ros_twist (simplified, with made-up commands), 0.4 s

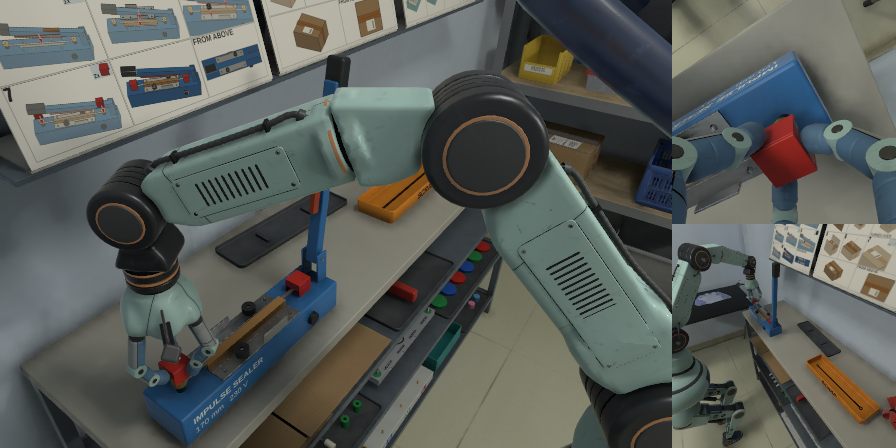R 474 256 957, 0 0 -100, 87 49 0, 29, tips 0 -22 147, 17 10 146, -22 13 146. Base. Camera 50 498 1489, 47 -68 -57, -82 -58 1

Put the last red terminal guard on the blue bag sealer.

twist: {linear: {x: -0.001, y: -0.004, z: -0.022}, angular: {x: 0.00, y: 0.00, z: 0.00}}
gripper: {position: 0.014}
thumb: {thumb_x: 0.000, thumb_y: 0.000, thumb_z: 0.000}
index: {index_x: 0.000, index_y: 0.000, index_z: 0.000}
middle: {middle_x: 0.000, middle_y: 0.000, middle_z: 0.000}
cmd_vel: {linear: {x: 0.000, y: 0.000}, angular: {z: 0.000}}
